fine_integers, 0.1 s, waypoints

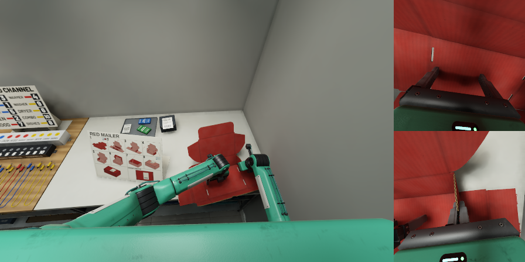R 525 -286 51, 36 11 -93, 29 -96 -1, 3. L 454 -127 15, 0 0 -100, 26 -96 0, 100. Base. Head -2 49. Camera 127 -3 852, 65 -2 -76, -3 -100 0
52461,-28587,5137,-29920,-4378,-5836,305,45398,-12735,1484,31118,4168,-68,9978,0,0,0,-271,8602

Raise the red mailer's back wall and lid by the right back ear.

51250,-28954,737,-30096,-4504,-5299,434,45397,-12295,481,31070,4440,119,10010,1,64,10,-247,8605
